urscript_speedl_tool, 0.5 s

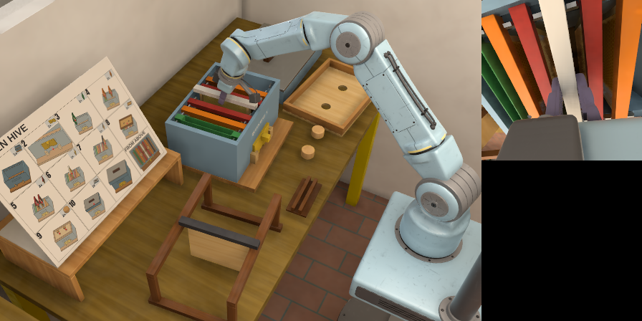R -51 948 1164, -26 96 12, 42 0 91, 19. Camera 1125, 0 72 70, 100 0 0

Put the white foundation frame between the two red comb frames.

speedl(in_tool([-0.006, -0.002, 0.020, 0.01, 0.00, -0.02]), a=5)
rq_move(206)
